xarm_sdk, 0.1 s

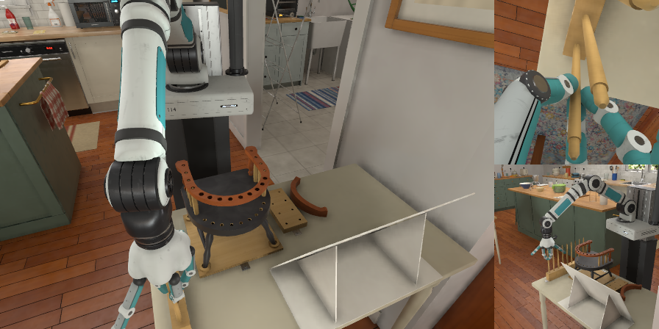R 698 -35 180, 1 0 -100, 42 91 0, 6, tips 0 -11 147, 113 -37 129, 6 8 148, -7 9 147, -113 -36 130. Base. Camera 996 66 662, -81 12 -58, 15 99 0
arm.set_servo_cartesian([698.4, -34.6, 180.5, -180.0, 0.4, 154.9])
arm.set_gripper_position(31)
arm.move_thumb(0.0, -11.5, 147.3)
arm.move_index(113.2, -36.8, 128.7)
arm.move_middle(6.1, 8.0, 147.8)
arm.move_ring(-6.8, 8.7, 147.4)
arm.move_little(-112.6, -36.2, 129.5)
base.move(0.0, 0.0, 0.0)

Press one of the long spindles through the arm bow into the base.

arm.set_servo_cartesian([698.4, -34.6, 180.0, -180.0, 0.4, 154.9])
arm.set_gripper_position(18)
arm.move_thumb(0.0, 13.5, 128.3)
arm.move_index(107.2, -34.8, 133.7)
arm.move_middle(-7.9, -11.0, 129.8)
arm.move_ring(7.2, -10.3, 130.3)
arm.move_little(-107.6, -35.2, 134.5)
